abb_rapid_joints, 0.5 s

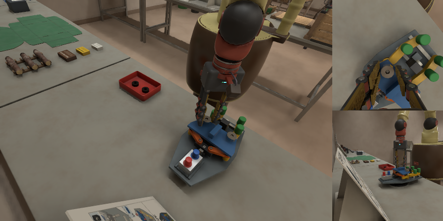R joints -18 14 42 99 0 25 155, 490 150 116, 0 0 -100, -68 73 0, 35. Torso joints 273. Base. Camera 888 255 504, -60 -39 -70, -61 79 8
MoveAbsJ [-17.9,14.1,41.9,98.7,0.4,24.8,154.6], vmax, fine, tool0;
g_MoveTo 35.0;
Set_torso [273.3];
Set_base [0.0,0.0,0.0];

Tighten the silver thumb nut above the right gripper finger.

MoveAbsJ [-17.8,14.0,42.0,98.6,0.3,25.3,91.6], vmax, fine, tool0;
Set_base [0.1,-0.1,0.0];
